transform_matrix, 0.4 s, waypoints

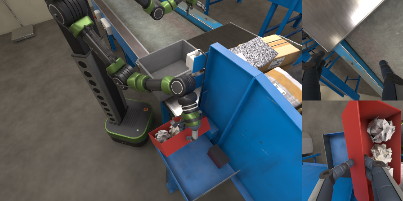R 669 -494 216, 0 -24 -97, -71 69 -16, 0, tips 0 -4 143, 12 10 147, -12 9 147. L 531 686 179, 33 34 -88, -94 6 -33, 126, tips 0 75 145, 12 -74 147, -12 -74 147. Camera 677 -814 888, -26 55 -79, 95 30 -10
right matrix: -0.707 -0.707 -0.004 0.669 -0.686 0.688 -0.235 -0.494 0.169 -0.164 -0.972 0.216; gripper: 0.000; thumb: 0.000 -0.004 0.143; index: 0.012 0.010 0.147; middle: -0.012 0.009 0.147
left matrix: 0.060 -0.941 0.334 0.531 -0.937 0.062 0.344 0.686 -0.344 -0.333 -0.878 0.179; gripper: 0.126; thumb: 0.000 0.075 0.145; index: 0.012 -0.074 0.147; middle: -0.012 -0.074 0.147

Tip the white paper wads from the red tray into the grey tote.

right matrix: -0.663 -0.749 -0.003 0.568 -0.735 0.651 -0.187 -0.463 0.142 -0.122 -0.982 0.284; thumb: 0.000 0.017 0.131; index: 0.012 -0.018 0.130; middle: -0.012 -0.016 0.134
left matrix: 0.060 -0.940 0.335 0.531 -0.937 0.063 0.344 0.686 -0.345 -0.334 -0.877 0.179
